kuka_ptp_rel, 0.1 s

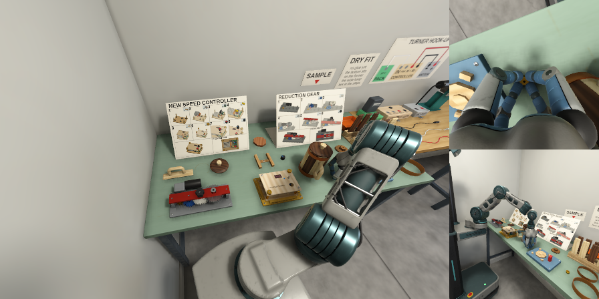R joints 91 -28 39 86 0 55 -80, 262 -565 18, 0 0 -100, 96 30 0, 14, tips 0 -16 158, 16 0 157, 0 17 158, -17 0 158. Torso joints 575. Base. Camera 15 133 699, 65 -26 -71, -37 -93 0

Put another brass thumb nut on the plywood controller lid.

PTP_REL {A1 -0.04, A2 0.05, A3 -0.38, A4 -0.07, A5 0.00, A6 0.44, A7 -0.01}
GRIP(0.1)
